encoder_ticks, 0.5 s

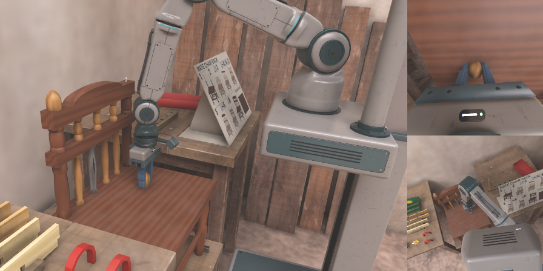R joints -22 63 1 104 -6 13 30, 494 183 734, 0 -1 -100, 3 100 -1, 30. Torso joints 600. Base. Camera 109 996 1255, 24 -90 -38, -96 -29 8
1795,2762,2060,3234,1981,2196,2389,30,600,0,0,2048

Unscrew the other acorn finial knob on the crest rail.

1795,2762,2060,3234,1981,2196,2389,52,600,0,0,2048
